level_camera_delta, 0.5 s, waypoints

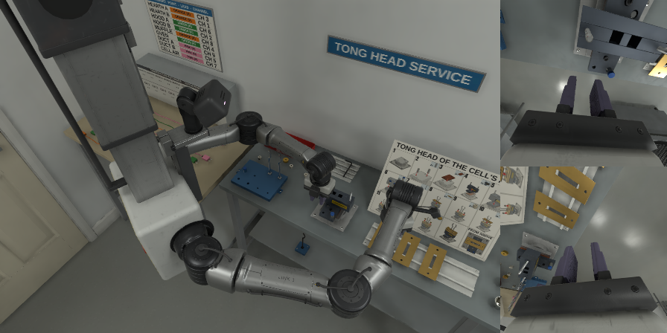R 364 1010 615, 0 100 0, 8 0 -100, 26. L 158 1067 794, 1 100 0, 83 -1 -55, 26. Base. Camera 1215, -6 74 67, 100 8 0

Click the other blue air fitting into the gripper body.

R500500500500500500499 L347501636500484500504 B500500500
